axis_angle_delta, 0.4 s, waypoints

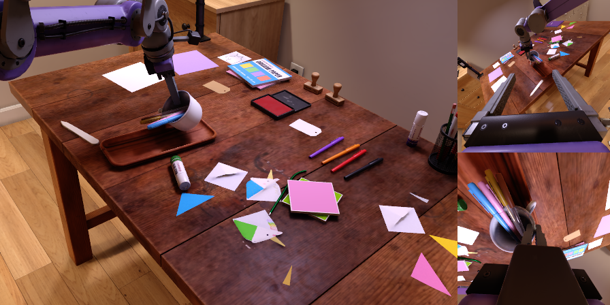R 687 -391 92, 28 -19 -94, 94 28 22, 6. L 511 4 322, 25 -89 -38, -96 -16 -25, 80. Camera -256 -573 621, 81 4 -58, 9 -99 6

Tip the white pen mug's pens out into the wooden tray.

right position: -0.1 0.1 0.1; rotation: -0.86 -0.51 0.09 2.6; gripper: 0.0
left position: 0.0 0.0 0.0
